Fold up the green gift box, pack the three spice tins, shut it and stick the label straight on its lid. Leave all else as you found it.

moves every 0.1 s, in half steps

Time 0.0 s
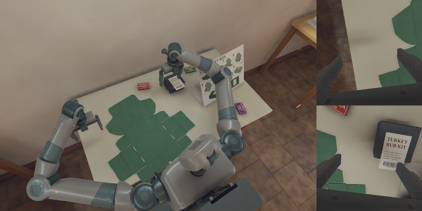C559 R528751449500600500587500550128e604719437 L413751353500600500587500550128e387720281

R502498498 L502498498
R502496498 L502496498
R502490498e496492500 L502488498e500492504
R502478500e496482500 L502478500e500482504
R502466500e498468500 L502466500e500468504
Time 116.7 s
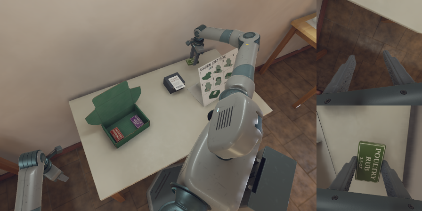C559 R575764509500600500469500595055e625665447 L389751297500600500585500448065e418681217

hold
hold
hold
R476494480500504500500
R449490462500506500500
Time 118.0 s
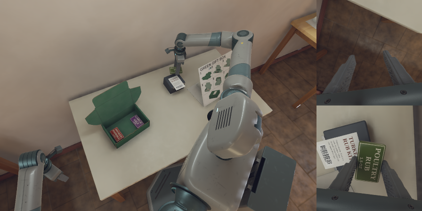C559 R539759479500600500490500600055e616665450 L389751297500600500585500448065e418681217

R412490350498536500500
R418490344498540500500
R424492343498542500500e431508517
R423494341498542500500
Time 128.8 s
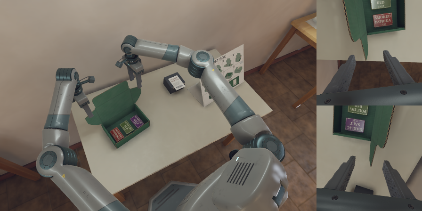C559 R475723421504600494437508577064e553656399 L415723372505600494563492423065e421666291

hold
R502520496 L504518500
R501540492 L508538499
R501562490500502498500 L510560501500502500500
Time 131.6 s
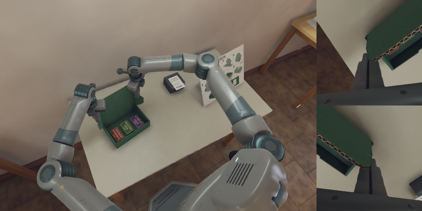C559 R477739409499600501540499592001e562663403 L426739368499600502598501519002e417681283

R494502468505590508500 L532502500508410501500
R494502468505590510500 L532502502510410501500
R494504468505586514500 L532504500514414503500
R500508468512570519500 L530508494521430506500
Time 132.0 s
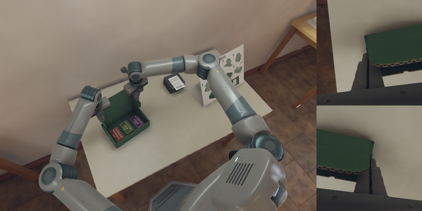C559 R476740405495600507578500563001e564663403 L431740369495600507578500563002e417685282

R507514467520550525500e533504509 L531514484527450514500e495526482
R521524462533528532500 L532524471538472523500e479542437
R531534457543514539500 L537532459547486532500
R535538457545506539500 L535536457549496534500
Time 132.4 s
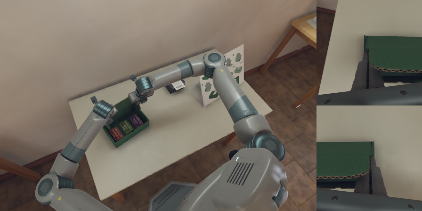C559 R478743399479594527587505549001e571663405 L436744365478594526567495574002e414691273

R531538461541502535500 L531536459543498533500
R529542466543500535500e518552501 L527540466543500535500
R528552468547500538500e510574495 L525550466549500538500
R528560468553500542500e499598488 L525556466553500542500
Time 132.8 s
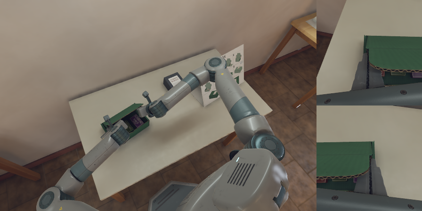C559 R483750394461578549585510551001e576671406 L440751360461578549569489572002e413702262

R526562468553500542500e494624478 L524560468554500544500
R522560474551500540500e490624473 L520556472549500540500
R518554479545498535500 L516550479543502537500
R515538487536496521500 L511536483529504532500
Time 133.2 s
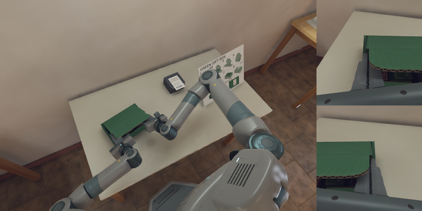C559 R486760390446551567582514556001e575690403 L443760356446552567572486568002e418717253

R511522493526494504522 L505520488510508525522
R508508497516494495500
L500500496497504508500
hold
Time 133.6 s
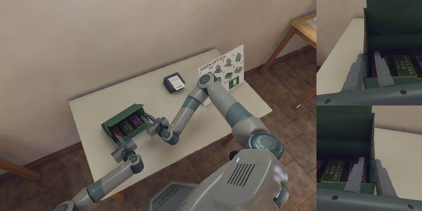C559 R487761389444545570580508559023e574695401 L443761354444545570575492566024e419720251

hold
hold
R502498498 L502498498
R509488489 L509488489498500498500
R520476476498500498500e502488504 L520476476e492490501
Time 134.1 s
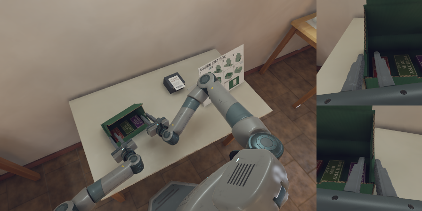C559 R487761389445546570580508559023e574695401 L443761354444546569575492566024e419720251

R531462461496500496500e503482508 L531462461496500496500
R538452453494500496500e503480508 L538454453494500496500
R541454459494500494500e507480508 L532454451494502496500
R540460471496498494500e513478509 L521458456492502499500
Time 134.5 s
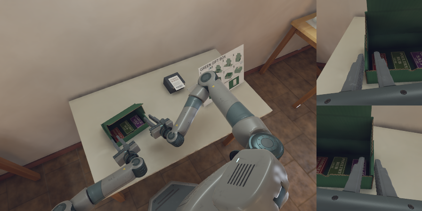C559 R492755383445549568580508559023e574692402 L448755348445549568575492566024e418718251

R546464498499496490500e533464517 L492464454490504501500
R556466522501494488500e556450524 L468464452488504501500
R559468538501494486500e568442525 L452468452486506503500
R555470538501494488500e572442524 L452470456488506503500
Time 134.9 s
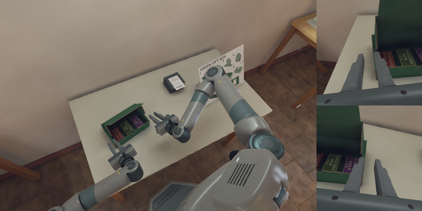C559 R501749385446553566579503562023e581685405 L444749340447553566577497564024e413712245

R540480527499496490500 L465478469490504503500
L480488479
hold
L498498496
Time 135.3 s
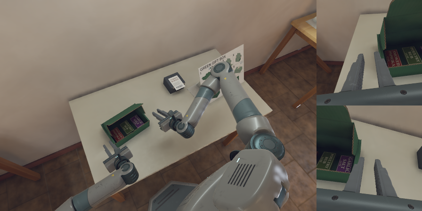C559 R505747388447555565578500563023e588680407 L441747337448555565578500563024e410708240

hold
hold
R492502505499480492500 L498486506497520510500
R485508511499458484507 L495474514494540521504
R477514520498436476500e603428514 L492460523488560531500
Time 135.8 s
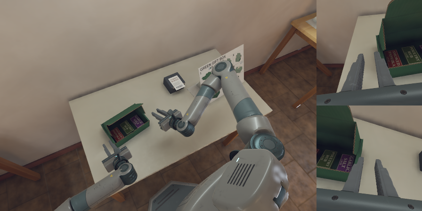C559 R503748389444557561573498569030e591677408 L440746338450554568582504557026e408705238

R475518520498422472510e617426509 L494454525487572535507
R475520520496414470500e608428502 L494450527485578537500
R477520518496410468509e586428499 L494450525483582539505
R477518518494410468500 L492452523483582539500
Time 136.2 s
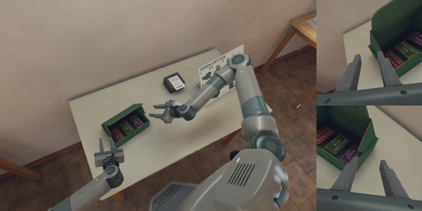C559 R499752392434568533536489593049e607666409 L439739342470552580595525519038e402689227

R479514518494414472500e500410498 L494454521485578537500
R483504515494438480500e488440499 L495464514490558527500
R489498509497464490500e504488500
Re514526499
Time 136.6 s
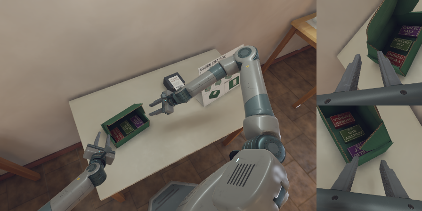C559 R496754395436577506498490599049e609656408 L437733345490554584590541484038e400674220

Re526546500
Re530554498 L502498498498502500500
Re528560496
Re528564494
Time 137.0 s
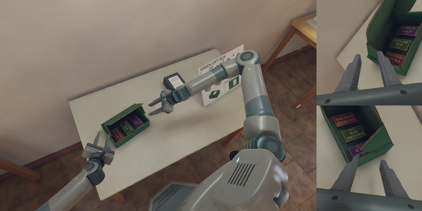C559 R496754395436577505495490599049e613663408 L438733345491555583589542482038e399673220

Re525566492
Re527560492
Re525562490
Re523564488
